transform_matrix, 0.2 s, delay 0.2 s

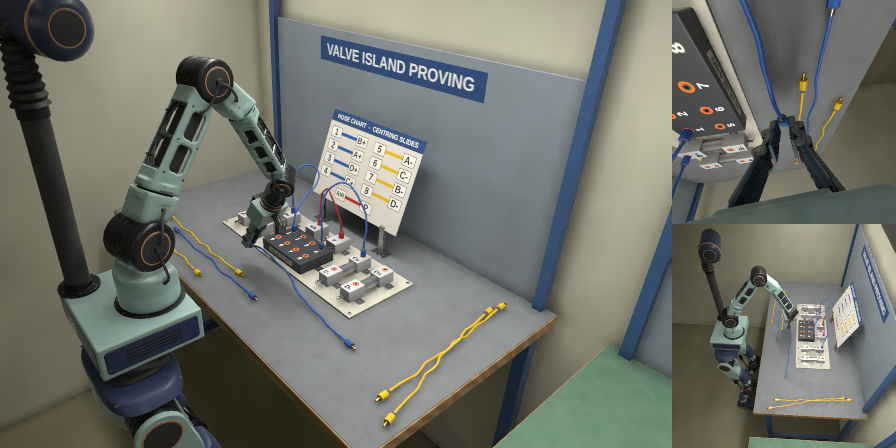R 409 218 101, -9 53 -84, -98 -18 0, 16. Base. Camera -257 -981 899, 56 67 -48, 77 -63 2
matrix: 0.154 -0.984 -0.094 0.409 -0.828 -0.180 0.530 0.218 -0.539 -0.003 -0.842 0.101; gripper: 0.016
base: 0.000 0.000 0.000

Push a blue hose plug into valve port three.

matrix: 0.357 -0.925 -0.130 0.439 -0.868 -0.379 0.320 0.212 -0.345 -0.002 -0.938 0.117; gripper: 0.000
